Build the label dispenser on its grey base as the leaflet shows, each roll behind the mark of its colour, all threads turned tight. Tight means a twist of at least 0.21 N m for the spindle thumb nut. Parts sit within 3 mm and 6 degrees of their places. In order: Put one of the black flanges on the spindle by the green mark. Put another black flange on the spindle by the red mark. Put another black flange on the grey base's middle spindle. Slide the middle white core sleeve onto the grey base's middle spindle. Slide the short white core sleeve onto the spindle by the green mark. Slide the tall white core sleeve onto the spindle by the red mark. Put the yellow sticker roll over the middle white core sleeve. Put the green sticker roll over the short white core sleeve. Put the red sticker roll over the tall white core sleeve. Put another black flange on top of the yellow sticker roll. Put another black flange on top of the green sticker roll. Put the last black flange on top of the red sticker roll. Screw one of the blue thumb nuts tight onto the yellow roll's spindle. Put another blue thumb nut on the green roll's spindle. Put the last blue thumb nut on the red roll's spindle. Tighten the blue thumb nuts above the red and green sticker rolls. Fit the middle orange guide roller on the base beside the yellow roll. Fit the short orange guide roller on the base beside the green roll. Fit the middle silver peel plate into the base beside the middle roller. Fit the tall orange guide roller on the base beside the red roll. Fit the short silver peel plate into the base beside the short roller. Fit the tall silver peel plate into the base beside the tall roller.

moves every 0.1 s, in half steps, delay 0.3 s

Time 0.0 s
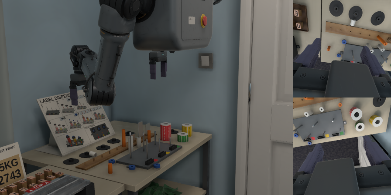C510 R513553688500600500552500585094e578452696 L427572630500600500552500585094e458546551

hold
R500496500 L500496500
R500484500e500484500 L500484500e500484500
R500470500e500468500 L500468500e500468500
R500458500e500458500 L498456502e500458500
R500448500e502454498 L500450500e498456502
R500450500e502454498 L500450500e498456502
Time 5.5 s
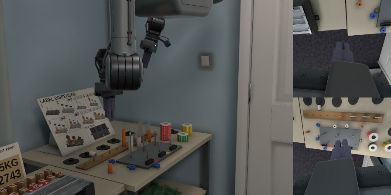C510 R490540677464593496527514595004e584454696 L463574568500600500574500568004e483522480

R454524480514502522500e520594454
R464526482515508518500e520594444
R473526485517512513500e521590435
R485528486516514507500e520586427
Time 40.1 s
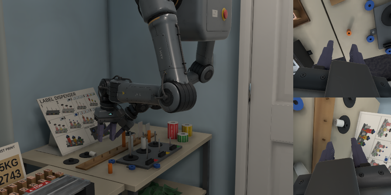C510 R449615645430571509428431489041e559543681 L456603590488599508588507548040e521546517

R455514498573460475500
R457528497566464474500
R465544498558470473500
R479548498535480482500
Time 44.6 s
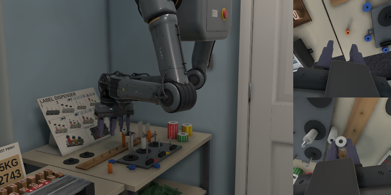C510 R473612658500600500401500515022e558550648 L457596594488599508587507550040e518547519

R562482528496558513500 L529518594504486497500
R556484527492556524500 L531520594504488497500
R547484524486552537500 L531518594504488499500
R539482524482548548500e552478414 L529518594504486499500
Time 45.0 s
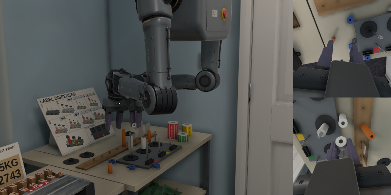C510 R487608665496600499418497558022e573550639 L462597613487599508581506558040e503550527

R534482522479542554500e542476430 L529518592504486499500
R534482520476538557500e553478468 L529520594506486499500
R534480520470536558500e552480483 L529524594506486499500
R531492517465532555500e532486488 L529538582504488497500
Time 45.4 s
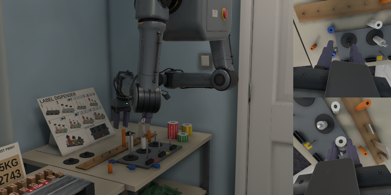C510 R496604670471595495445488583022e583547626 L468601631487599509576504565040e496550538

R527510515465526553500e534490506 L520554569504492499500
R520536511472518539500e530496523 L514560544502494500500
R514560508487510519500e510504525 L507550519
R500560502497504507500 L500532502
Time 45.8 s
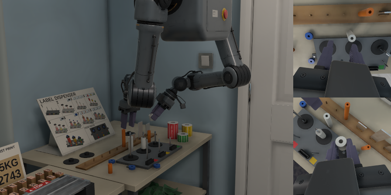C510 R504602674429569489478493597022e595543621 L475608653487599511568501574040e493548559

R496542499
R500522500
R502508500
R500502500
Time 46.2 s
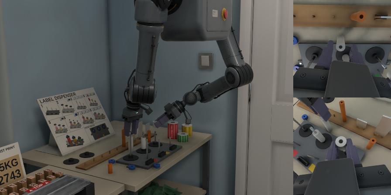C510 R507612676419557488486500599022e596543625 L477617658487599511566501575040e494547563

hold
hold
L500502500
hold
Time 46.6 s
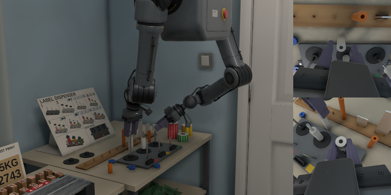C510 R507615676419557488486500599022e596544626 L477618657487599511566500575040e494548563

L500500500
R500498500
hold
R500500500
hold
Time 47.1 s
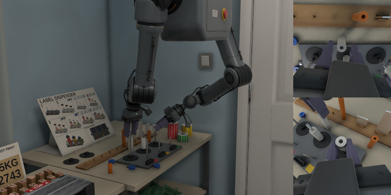C510 R507615676419557488485500599022e596544626 L476618657487599511566500575040e494548563

L500504500
R498502500 L500520500
R498504500 L500532500500500500460
R500508500 L500530500
R500514500 L500520500
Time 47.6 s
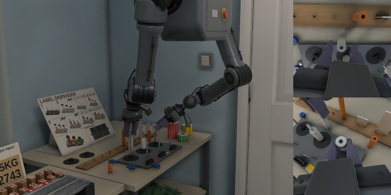C510 R507615676419558488486500599022e595544626 L476619657487599511566500575040e494547563

R500520498
R502530498 L500502500
R500532500
R500522500
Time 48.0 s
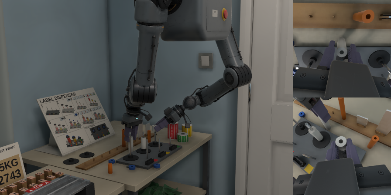C510 R507616676418556488485500599022e595544627 L477624657487599511566500575022e494547564

R502524500
R504528497
L500502498500500500500
hold
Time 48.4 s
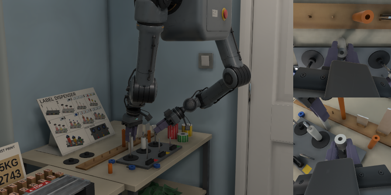C510 R506618676418555487485500599022e595545628 L476624658487599511566500575022e494547564

hold
hold
R504514497
R504506497
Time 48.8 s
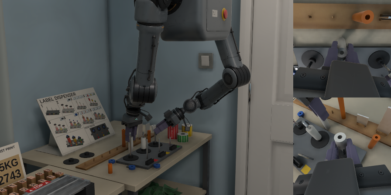C510 R506619676417555488485499599022e595545628 L476624658487599511566500575022e495547564

R504500497
R504494497499500496500
R502492500
R500496500
hold
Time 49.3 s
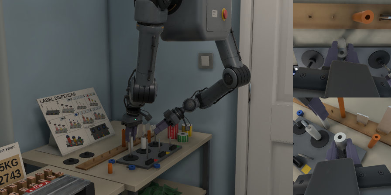C510 R506619676419557488485500599022e595545627 L476624658487599511566500575022e495547564

hold
hold
R500500500498500511500
R500500500498500521500
R502500500496500525500
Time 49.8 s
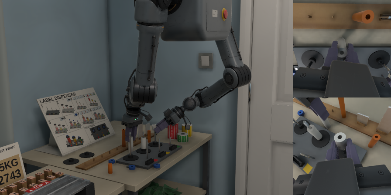C510 R506618676419558488485500599022e595544627 L476624657487598511566500575022e494547564

R502502500496500523500
R500502500499500514500
hold
R500500498
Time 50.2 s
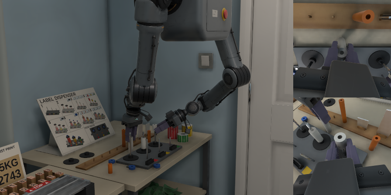C510 R507618676411543487485500599022e595545632 L476624657487599511566500575022e494547564

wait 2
R502502498
R502504498
R500506498
R498508500
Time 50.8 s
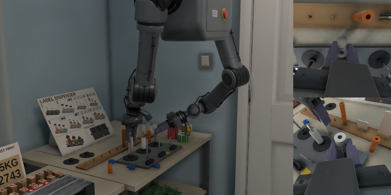C510 R506618676410541487485500599022e595545632 L476624657487599511566500575022e494547564

hold
hold
hold
R502514500
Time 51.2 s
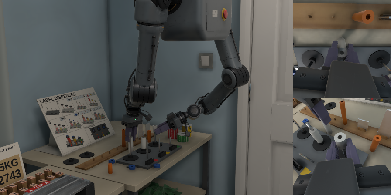C510 R506619676410541487485500599022e595546633 L476624657487599511566500575022e494547564

R504526499
R500518500
R496508503
R498506502
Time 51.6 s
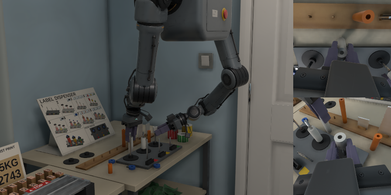C510 R507621675410541487485500599022e594546633 L476624657487599511566500575022e494547564

R500506500e492504499
R500504500
hold
hold
